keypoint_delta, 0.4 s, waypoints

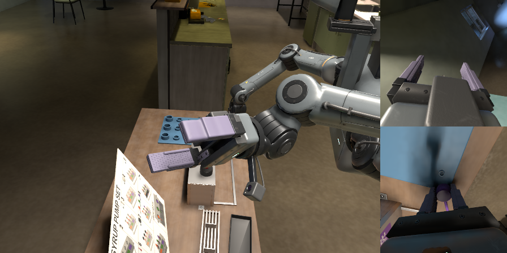R 255 943 1357, 0 100 0, 91 0 41, 35. L -17 258 356, -81 -22 -54, -47 80 38, 94. Base. Camera 1748, 2 53 85, 100 -3 0

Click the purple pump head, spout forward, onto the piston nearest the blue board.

R500495501511500503489500493 L500499500501502499499501500 B500500500
